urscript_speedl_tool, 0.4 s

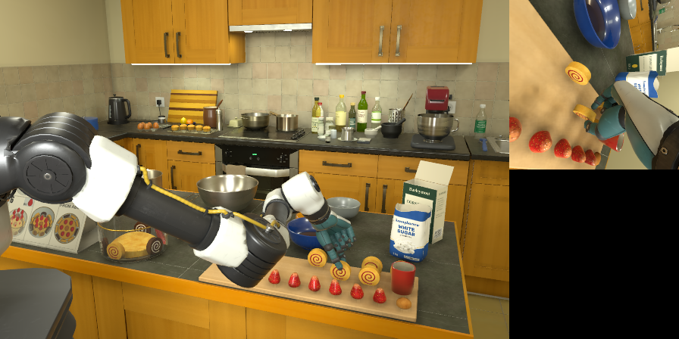R 208 502 995, 35 86 -37, 43 20 88, 14, tips 15 27 124, 15 68 125, 6 44 74, -10 40 66, -22 39 60. Base. Camera 557, 0 25 97, 100 1 0

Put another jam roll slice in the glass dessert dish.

speedl(in_tool([0.000, 0.000, 0.000, 0.00, 0.00, 0.00]), a=5)
rq_move(242)
set_thumb([0.000, 0.011, 0.000])
set_index([0.001, -0.012, 0.000])
set_middle([0.000, 0.000, 0.000])
set_ring([0.000, 0.000, 0.000])
set_little([0.000, 0.000, 0.000])
set_base([0.000, 0.000, 0.000])
